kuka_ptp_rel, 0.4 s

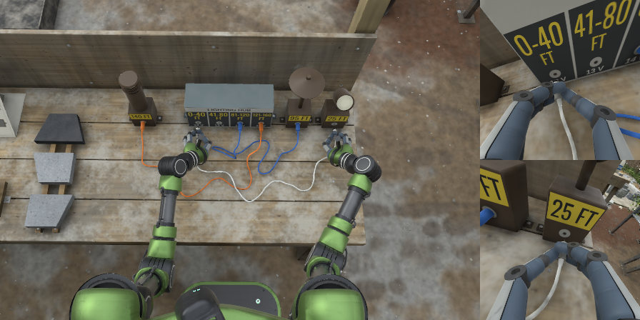R joints 28 21 77 52 -83 20, 717 -401 48, 87 -1 -50, 18 -93 32, 0, tips 0 -10 145, 12 1 144, -12 14 147. L joints -5 12 90 38 -63 47, 719 111 50, 87 0 -50, -19 -93 -33, 0, tips 0 10 144, 12 0 144, -12 -14 146. Torso joints 568. Base. Camera 64 -35 1485, 36 -1 -93, 0 -100 1

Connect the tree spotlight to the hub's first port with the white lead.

R: PTP_REL {A1 -0.76, A2 2.29, A3 -2.85, A4 -0.34, A5 0.13, A6 0.22}
R: GRIP(0.0)
R: SET_thumb({thumb_x 0.0, thumb_y 4.9, thumb_z -1.9})
R: SET_index({index_x 0.0, index_y -3.5, index_z -1.6})
R: SET_middle({middle_x 0.0, middle_y -4.1, middle_z -2.0})
L: PTP_REL {A1 0.18, A2 1.68, A3 -2.10, A4 0.24, A5 0.20, A6 -0.44}
L: GRIP(0.3)
L: SET_thumb({thumb_x 0.0, thumb_y -6.0, thumb_z -2.0})
L: SET_index({index_x 0.0, index_y 3.2, index_z -2.1})
L: SET_middle({middle_x 0.0, middle_y 2.8, middle_z -1.4})
